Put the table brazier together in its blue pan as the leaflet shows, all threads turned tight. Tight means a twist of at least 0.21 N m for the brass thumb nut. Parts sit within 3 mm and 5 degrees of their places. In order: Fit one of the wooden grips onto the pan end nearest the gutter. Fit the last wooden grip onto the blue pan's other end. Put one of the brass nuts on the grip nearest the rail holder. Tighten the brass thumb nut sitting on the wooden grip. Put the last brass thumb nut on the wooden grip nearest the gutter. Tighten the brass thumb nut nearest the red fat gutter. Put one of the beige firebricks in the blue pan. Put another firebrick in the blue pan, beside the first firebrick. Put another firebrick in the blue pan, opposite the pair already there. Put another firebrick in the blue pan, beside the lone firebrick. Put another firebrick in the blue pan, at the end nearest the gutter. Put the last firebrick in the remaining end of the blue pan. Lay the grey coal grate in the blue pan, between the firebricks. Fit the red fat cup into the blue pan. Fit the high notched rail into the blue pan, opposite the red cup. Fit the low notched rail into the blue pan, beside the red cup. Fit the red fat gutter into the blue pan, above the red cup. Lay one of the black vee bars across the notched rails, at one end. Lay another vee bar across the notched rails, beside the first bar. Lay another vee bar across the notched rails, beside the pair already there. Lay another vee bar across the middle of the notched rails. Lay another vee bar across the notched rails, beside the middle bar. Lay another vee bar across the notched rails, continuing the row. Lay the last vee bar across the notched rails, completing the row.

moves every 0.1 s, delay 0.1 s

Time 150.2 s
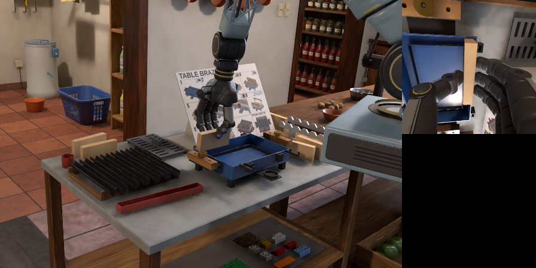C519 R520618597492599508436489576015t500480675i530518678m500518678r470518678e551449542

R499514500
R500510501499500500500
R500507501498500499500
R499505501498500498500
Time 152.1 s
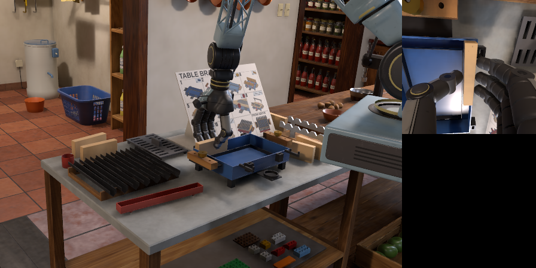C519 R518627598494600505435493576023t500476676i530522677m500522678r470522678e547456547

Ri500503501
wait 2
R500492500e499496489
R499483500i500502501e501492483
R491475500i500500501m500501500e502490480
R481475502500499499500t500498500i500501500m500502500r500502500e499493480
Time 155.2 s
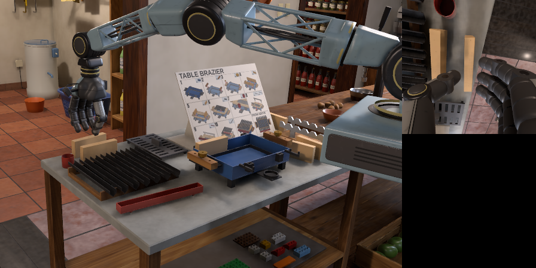C519 R415627614497600503426496567030t500472676i530526678m500526678r470526678e509526549

R500499500
hold
R499501499500499500500
R497503497500498500500
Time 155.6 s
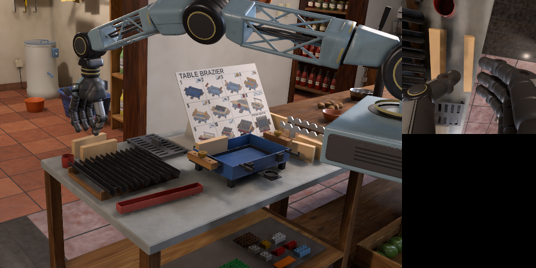C519 R415626614497600503426496567030t500472676i530526678m500526678r470526678e509525549

R497506497
R497509497
R499512499
R500516499t500501500i500499500m500499500r500499500
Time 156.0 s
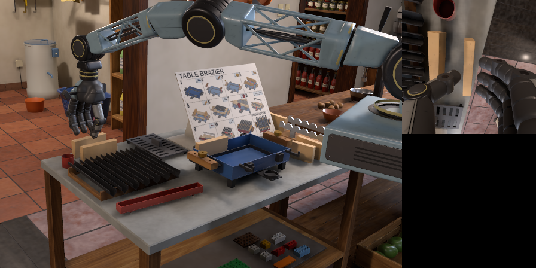C519 R414629613497600503425496565030t500472676i530526678m500526678r470526678e509528549

R501515500t500504500i500495500m500495500r500496500
R500510500t500508500r500492500
R500504500t500505500i500495500m500495500r500495500
R500502500t500505500i500495500m500495500r500495500
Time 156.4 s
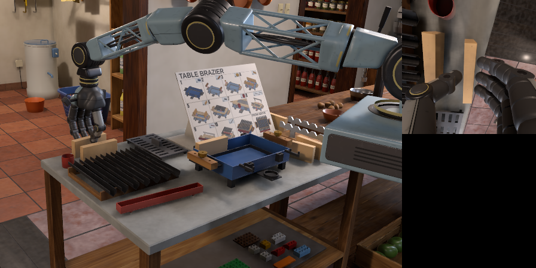C519 R414634612497600503425496566022t500477676i530522678m500522678r470521678e509531550

Rt500500501i500495500m500495500r500496500
Rt500506498i500497499m500497499r500497499
Rt500514494i500494497m500494497r500494497
R500498500t500520491i500492496m500492496r500492496
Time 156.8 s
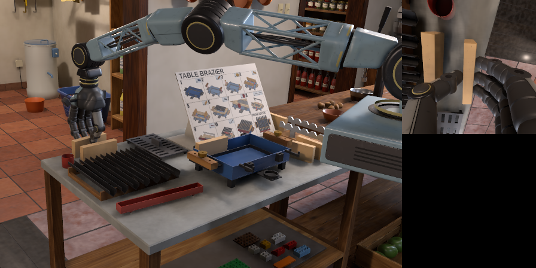C519 R414634613497600503425496566017t500478676i530518678m500518678r470518678e509532550

R500491500t500518493r500492497
R501481500t500518492i500491497m500491497r500491497
R503470500t500519492r500490497
R509461500500501500500e502463488
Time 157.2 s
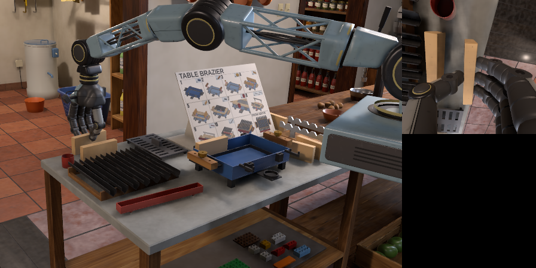C519 R414630613497600503425496566015t500480675i530518677m500518678r470518677e509529549

R519456501500502500500e504450482
R530455502501502501500e507438479
R540462503
R546470503500502500500t500517492
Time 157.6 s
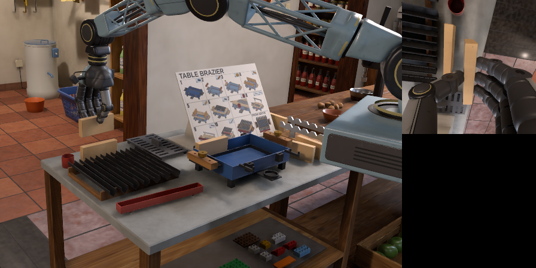C519 R423614613495600504426494567015t500481675i530518678m500518678r470518678e510510543

R552479504500502499500
R555485504500502500500
R557491503501502500500
R557494502
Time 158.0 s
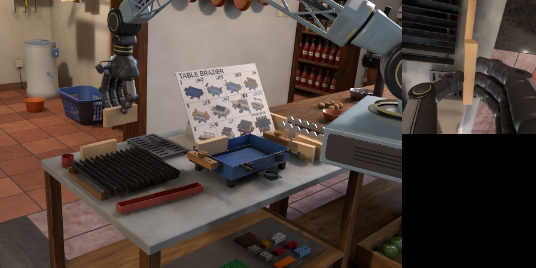C519 R441607614494600504428493569015t500481675i530519678m500518678r470518678e518487538

R556497503500501499500e519467495
R557498504500502499500
R558499505
R559499505501502500500
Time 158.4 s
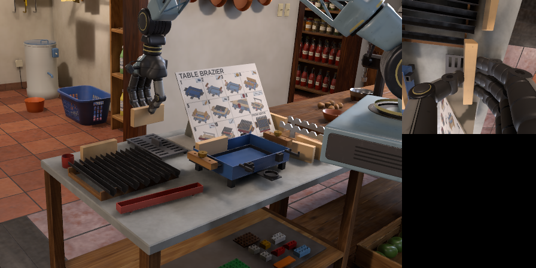C519 R467606614494600505430492571015t500481675i530519678m500518678r470518678e527472536

R558498505500502500500
R558498504500502500500
R557499504500502500500
R557499504e523480505
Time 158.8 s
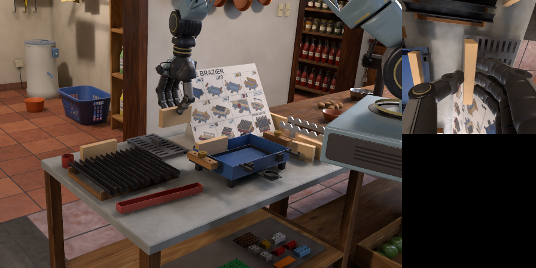C519 R490606616493600506432491572015t500481675i530519678m500518678r470518678e537460538

R557498504500502500500e523481505
R557498504e525482507
R558499504501502500500e527482510
R558499505e528483511
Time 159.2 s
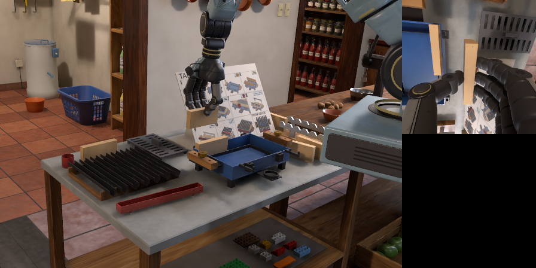C519 R513606616492599507433490574015t500481675i530519678m500518678r470518678e548452540

R557499504
R555499503500501499500
R551501503
R541504503500502500500
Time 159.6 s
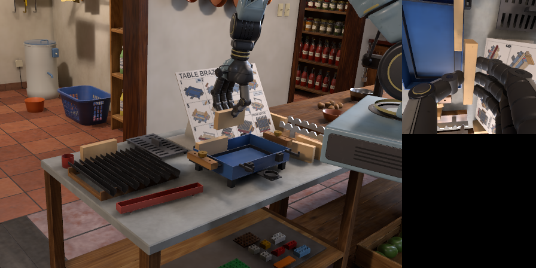C519 R536606617492599508434489575015t500481675i530519678m500518678r470518678e560445545

R524510502
R509512500
R501508500
R500502499
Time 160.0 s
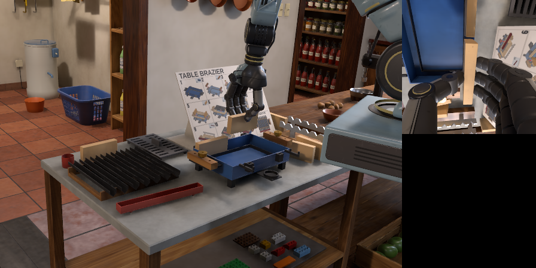C519 R544609618492599508436489576015t500481675i530519678m500518678r470518678e565444550

R501499500
hold
hold
R498499499501500500500
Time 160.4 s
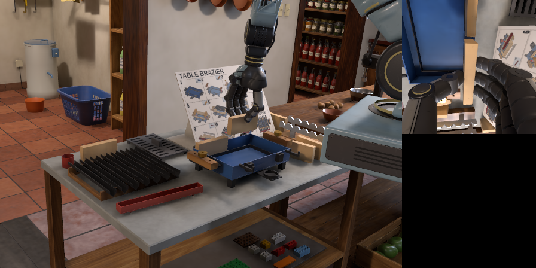C519 R545610618492599508436489576015t500481675i530519678m500519678r470518678e565445551

R497500499502499500500
R497505498
R499512499
R500517500
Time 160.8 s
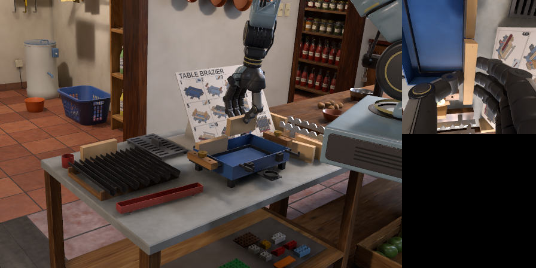C519 R544612617492599510435488575015t500481675i530519678m500519678r470518678e564445551

R500518500
R499517501
R498516502
R498515503
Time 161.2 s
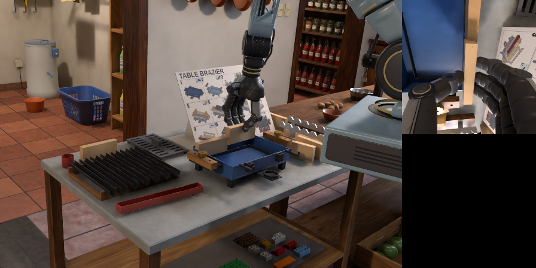C519 R543619617493599510435488575015t500481675i530519678m500519678r470518678e562449556

R499514501
R500511500
R500507500499500499500t500516493i500490496m500490496r500489495
R499505501498500499500
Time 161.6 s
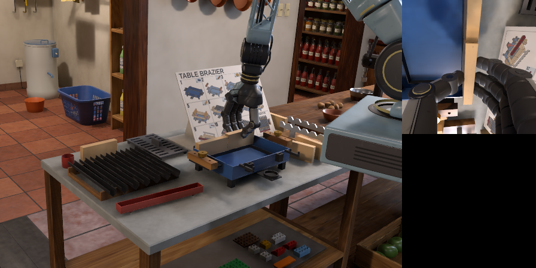C519 R543624618493599510435488575014t500481675i530519678m500519678r470518678e561453561

R498505501498500498500
R500503501
R500501500499500499500t500518493i500490496m500490496r500489496
hold
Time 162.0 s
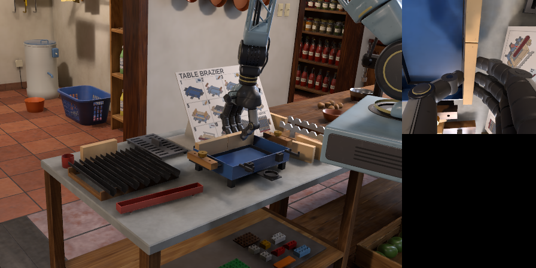C519 R543626619495600507435491575014t500481675i530518677m500518677r470518677e558455561

hold
Rt500517494m500491497
Rt500508498i500496499m500496499r500495499
Rt500499500i500500501m500501500r500501500
Ri500501500
R500502500
Rt500499499i500501499m500501499r500501499
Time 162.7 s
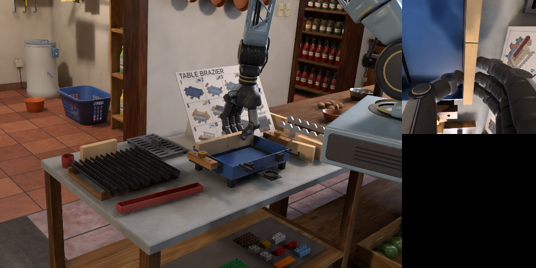C519 R543626619495600507435492575017t500479675i530520678m500520678r470520678e558455561

Rt500498500i500502500m500502500r500502500
Ri500502500
hold
Rm500501500
Rt500499500i500501500m500501500r500501500
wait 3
